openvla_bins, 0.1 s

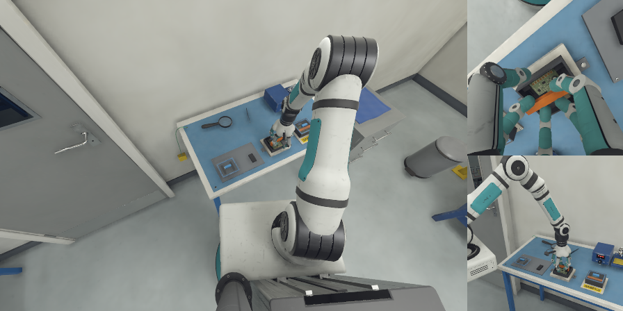R 241 -82 997, 0 50 87, -45 -77 44, 44, tips 0 -44 146, 23 -8 147, 14 19 148, -13 19 147, -22 -8 146. Camera 902, 0 -49 -87

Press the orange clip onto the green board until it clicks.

128 130 133 128 127 128 48 128 128 128 128 128 128 128 128 128 128 128 128 128 128 128
